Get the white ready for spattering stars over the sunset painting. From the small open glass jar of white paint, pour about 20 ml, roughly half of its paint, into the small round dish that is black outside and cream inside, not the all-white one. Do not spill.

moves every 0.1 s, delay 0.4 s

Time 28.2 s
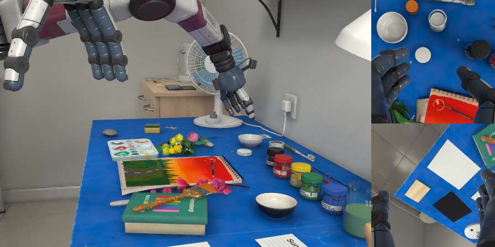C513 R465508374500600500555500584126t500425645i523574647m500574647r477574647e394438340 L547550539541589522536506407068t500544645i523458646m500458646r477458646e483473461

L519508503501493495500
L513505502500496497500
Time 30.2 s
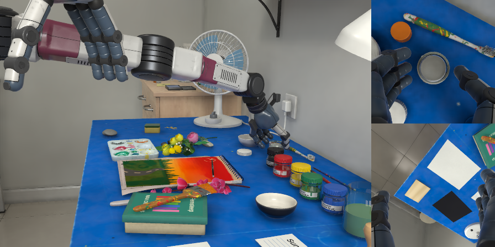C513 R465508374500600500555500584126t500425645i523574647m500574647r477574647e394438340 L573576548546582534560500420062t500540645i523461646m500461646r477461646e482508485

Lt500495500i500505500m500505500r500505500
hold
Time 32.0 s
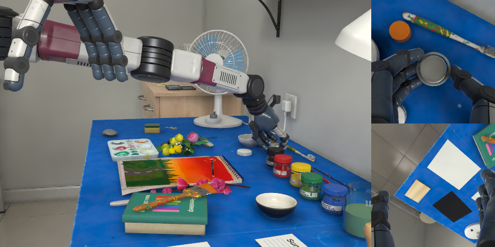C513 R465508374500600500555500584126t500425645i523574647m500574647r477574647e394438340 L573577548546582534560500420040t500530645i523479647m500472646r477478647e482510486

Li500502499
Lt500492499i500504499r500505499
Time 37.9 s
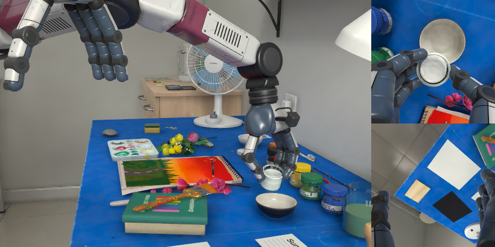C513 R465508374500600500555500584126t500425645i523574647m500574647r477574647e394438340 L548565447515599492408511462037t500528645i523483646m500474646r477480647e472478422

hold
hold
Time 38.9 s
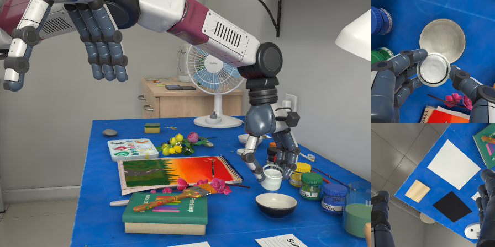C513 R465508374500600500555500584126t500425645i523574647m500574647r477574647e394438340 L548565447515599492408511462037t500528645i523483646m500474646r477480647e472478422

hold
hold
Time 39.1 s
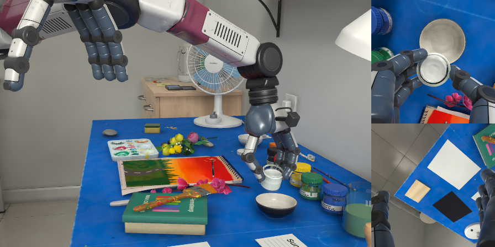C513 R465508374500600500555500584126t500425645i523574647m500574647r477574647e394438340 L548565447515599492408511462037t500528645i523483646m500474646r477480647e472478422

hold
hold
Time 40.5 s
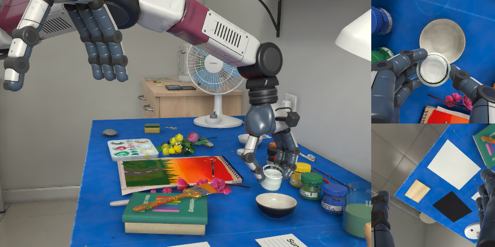C513 R465508374500600500555500584126t500425645i523574647m500574647r477574647e394438340 L548565447515599492408511462037t500528645i523483646m500474646r477480647e472478422

hold
hold
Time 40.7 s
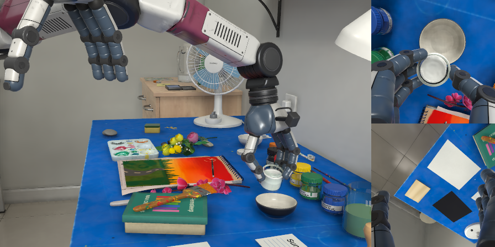C513 R465508374500600500555500584126t500425645i523574647m500574647r477574647e394438340 L548565447515599492408511462037t500528645i523483646m500474646r477480647e472478422

hold
hold
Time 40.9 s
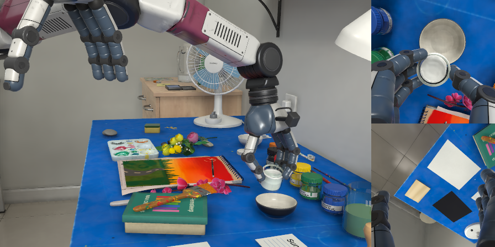C513 R465508374500600500555500584126t500425645i523574647m500574647r477574647e394438340 L548565447515599492408511462037t500528645i523483646m500474646r477480647e472478422

hold
hold
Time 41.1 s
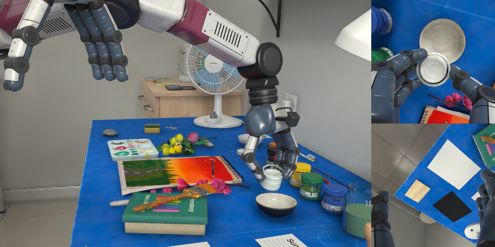C513 R465508374500600500555500584126t500425645i523574647m500574647r477574647e394438340 L548565447515599492408511462037t500528645i523483646m500474646r477480647e472478422

hold
hold
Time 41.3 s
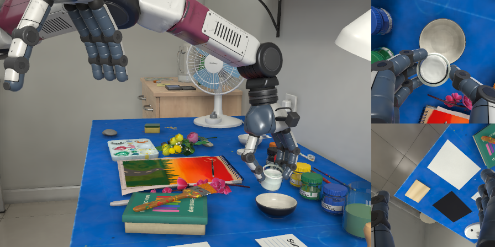C513 R465508374500600500555500584126t500425645i523574647m500574647r477574647e394438340 L548565447515599492408511462037t500528645i523483646m500474646r477480647e472478422

hold
hold
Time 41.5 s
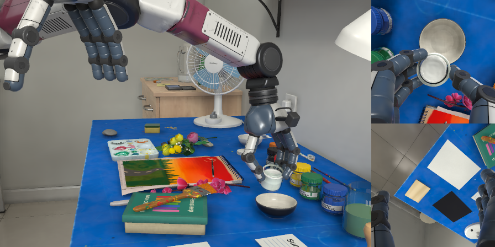C513 R465508374500600500555500584126t500425645i523574647m500574647r477574647e394438340 L548565447515599492408511463037t500528645i523483646m500474646r477480647e472478422

hold
hold
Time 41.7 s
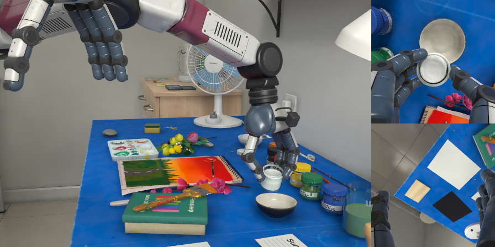C513 R465508374500600500555500584126t500425645i523574647m500574647r477574647e394438340 L548565447515599492408511462037t500528645i523483646m500474646r477480647e472478422

hold
hold
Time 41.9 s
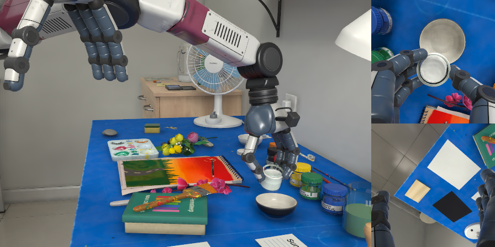C513 R465508374500600500555500584126t500425645i523574647m500574647r477574647e394438340 L548565447515599492408511462037t500528645i523483646m500474646r477480647e472478422

hold
hold
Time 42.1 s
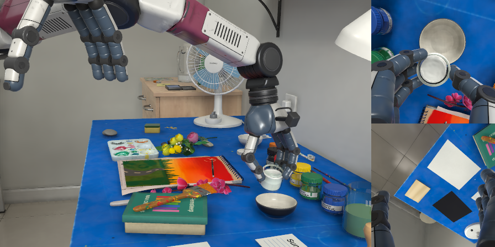C513 R465508374500600500555500584126t500425645i523574647m500574647r477574647e394438340 L548565447515599492408511462037t500528645i523483646m500474646r477480647e472478422

hold
hold
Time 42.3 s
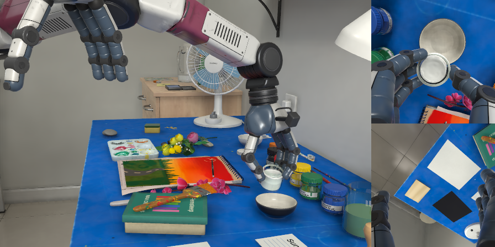C513 R465508374500600500555500584126t500425645i523574647m500574647r477574647e394438340 L548565447515599492408511462037t500528645i523483646m500474646r477480647e472478422

hold
hold
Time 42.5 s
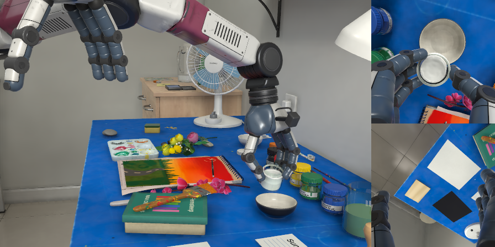C513 R465508374500600500555500584126t500425645i523574647m500574647r477574647e394438340 L548565447515599492408511462037t500528645i523483646m500474646r477480647e472478422

hold
hold
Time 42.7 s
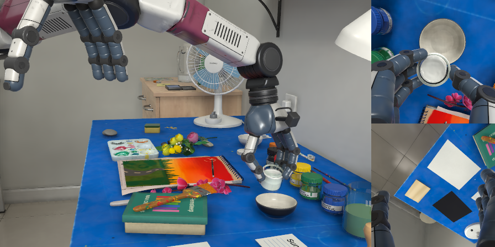C513 R465508374500600500555500584126t500425645i523574647m500574647r477574647e394438340 L548565447515599492408511462037t500528645i523483646m500474646r477480647e472478422

hold
hold
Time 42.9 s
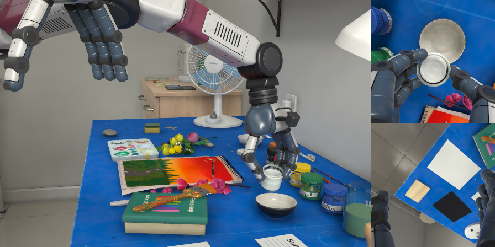C513 R465508374500600500555500584126t500425645i523574647m500574647r477574647e394438340 L548565447515599492408511462037t500528645i523483646m500474646r477480647e472478422

hold
hold
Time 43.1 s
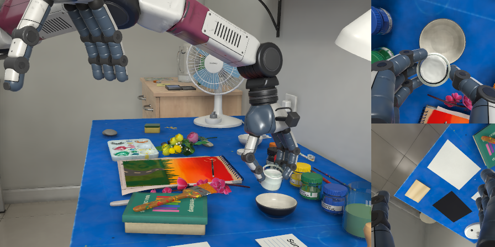C513 R465508374500600500555500584126t500425645i523574647m500574647r477574647e394438340 L548565447515599492408511462037t500528645i523483646m500474646r477480647e472478422

hold
hold
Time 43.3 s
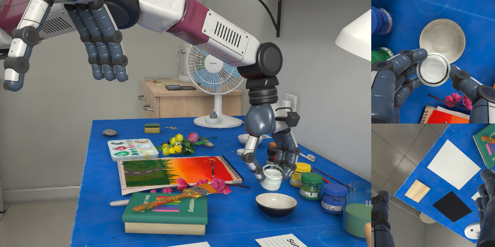C513 R465508374500600500555500584126t500425645i523574647m500574647r477574647e394438340 L548565447515599492408511462037t500528645i523483646m500474646r477480647e472478422

hold
hold
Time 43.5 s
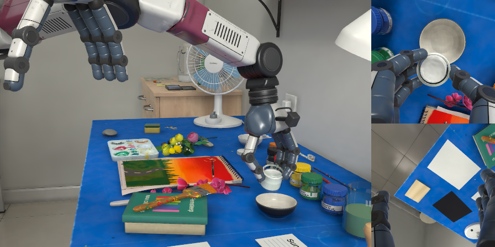C513 R465508374500600500555500584126t500425645i523574647m500574647r477574647e394438340 L548565447515599492408511462037t500528645i523483646m500474646r477480647e472478422

hold
L500499499505499500500
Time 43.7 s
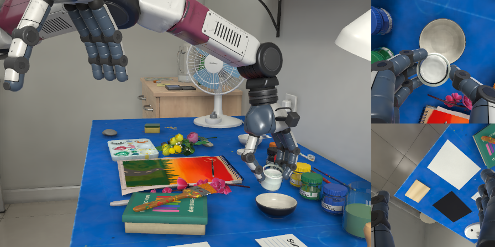C513 R465508374500600500555500584126t500425645i523574647m500574647r477574647e394438340 L548565447515599492408511462037t500528645i523483646m500474646r477480647e472478422

L500499498510498501500
L499499496513499502500e492517482
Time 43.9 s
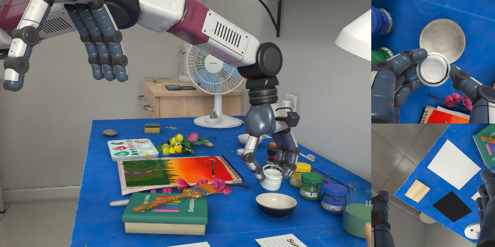C513 R465508374500600500555500584126t500425645i523574647m500574647r477574647e394438340 L548565447515599492408511463037t500528645i523483646m500474646r477480647e472478422

L499499496515499503500
L500500497517500503500
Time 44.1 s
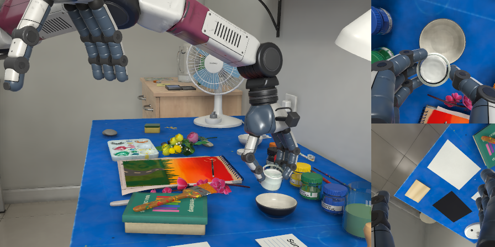C513 R465508374500600500555500584126t500425645i523574647m500574647r477574647e394438340 L548565447515599492408511462037t500528645i523483646m500474646r477480647e472478422

L500500498517500503500
L500501498517500503500
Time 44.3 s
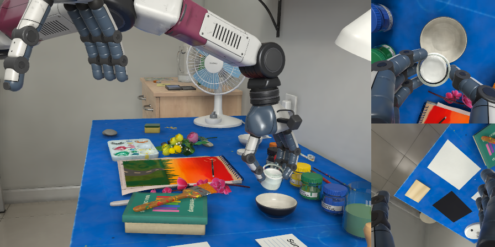C513 R465508374500600500555500584126t500425645i523574647m500574647r477574647e394438340 L548565446514599501408514462037t500528645i523483646m500474646r477480647e471480419

L500501498518500503500
L500502497518500502500
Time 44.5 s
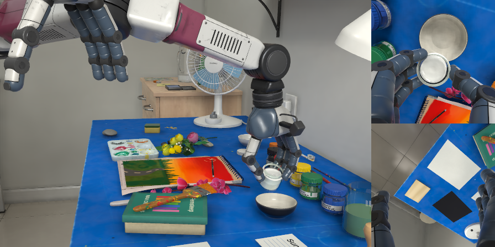C513 R465508374500600500555500584126t500425645i523574647m500574647r477574647e394439340 L548565446512599512408516463037t500528645i523483646m500474646r477480647e469484415

L500502497516500502500
L500502497515500503500
